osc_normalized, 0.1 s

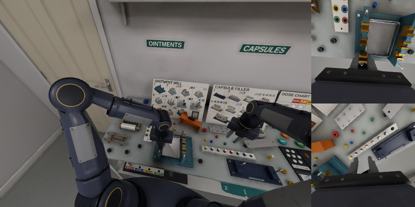R 410 -340 174, 0 0 -100, -50 -87 0, 30. L 330 36 121, 0 0 -100, 0 -100 0, 23. Base. Camera 54 14 706, 71 13 -69, 18 -98 0

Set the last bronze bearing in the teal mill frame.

[0.000, 0.000, 0.000, 0.000, 0.000, 0.000, 0.46, -0.002, 0.004, -0.009, 0.001, -0.006, 0.000, 1.00, 0.000, 0.000, 0.000]
